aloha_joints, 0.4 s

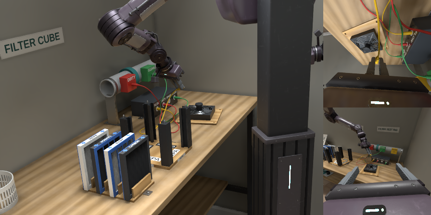R joints 12 79 -79 101 25 54 -145, 324 -209 1045, 33 94 -7, 93 -32 17, 110. L joints -12 58 -20 109 -41 -14 38, 398 219 952, 35 -46 -82, 80 60 0, 11. Torso joints 930. Base. Camera -1189 544 1425, 93 -14 -33, -18 -98 -8
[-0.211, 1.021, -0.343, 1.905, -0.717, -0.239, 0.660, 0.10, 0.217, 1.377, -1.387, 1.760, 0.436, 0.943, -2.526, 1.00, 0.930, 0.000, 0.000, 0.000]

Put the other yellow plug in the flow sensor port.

[-0.082, 0.761, -0.374, 1.919, -0.584, -0.727, 0.961, 0.00, 0.217, 1.377, -1.387, 1.760, 0.436, 0.944, -2.526, 1.00, 0.930, 0.000, 0.000, 0.000]
